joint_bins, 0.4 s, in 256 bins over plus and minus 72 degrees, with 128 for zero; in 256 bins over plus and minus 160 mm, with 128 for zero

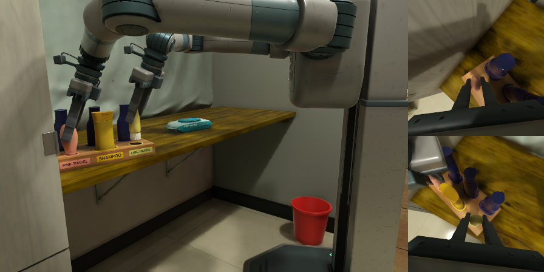R joints 94 3 -95 97 -111 89 101, 622 101 873, 41 -4 -91, -9 -100 0, 36. L joints 96 35 -104 90 -107 75 -101, 755 249 844, 34 14 -93, 35 -94 -1, 28. Torso joints 598. Base. Camera 205 998 1025, 20 -96 -22, -98 -20 -1

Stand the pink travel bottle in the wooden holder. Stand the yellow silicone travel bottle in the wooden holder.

127 128 128 128 127 128 128 70 128 128 128 128 128 128 128 119 128 128 128 128
